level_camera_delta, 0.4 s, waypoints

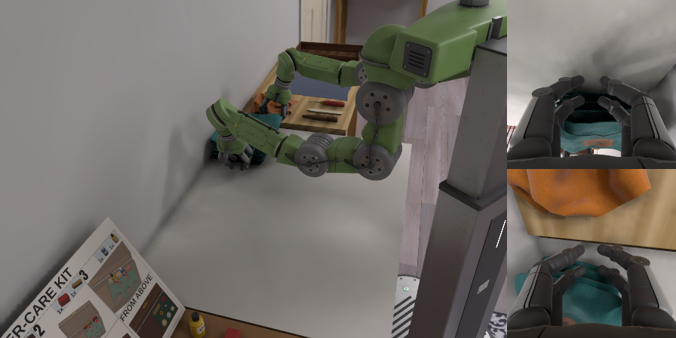R 21 871 1588, -30 95 9, 91 31 -28, 18, tips 18 -17 146, 18 17 146, -18 17 146, -18 -17 146. L -98 878 1307, 11 93 35, -95 0 30, 22, tips 18 19 147, 18 -19 147, -18 -19 147, -18 19 146. Base. Camera 916, -3 57 82, 100 5 0

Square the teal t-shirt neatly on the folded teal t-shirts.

R499500499500500500501t500500500i500500500m500500500r500500500 L501500502500500500501t500500500i500499500m500500500r500500500 B500500500
